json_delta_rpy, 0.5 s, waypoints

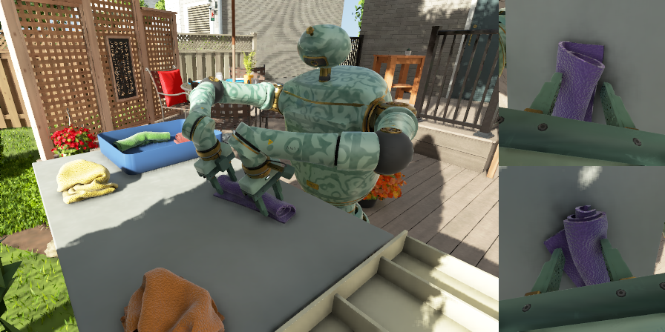R 534 -39 835, -41 -1 -91, -91 -11 40, 50. L 507 135 838, -40 0 -92, 92 6 -40, 53. Base. Camera 975 620 1232, -58 -72 -39, -78 62 1

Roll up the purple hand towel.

{"right": {"position": {"x": 15.3, "y": 1.0, "z": 12.9}, "rotation": {"roll": 0.0, "pitch": -11.0, "yaw": 0.0}}, "left": {"position": {"x": 8.5, "y": 1.3, "z": 14.0}, "rotation": {"roll": 0.1, "pitch": -11.6, "yaw": 0.0}, "grip": 0.45}, "base": {"forward": 0.0, "left": -0.1, "turn_left": 0.0}}
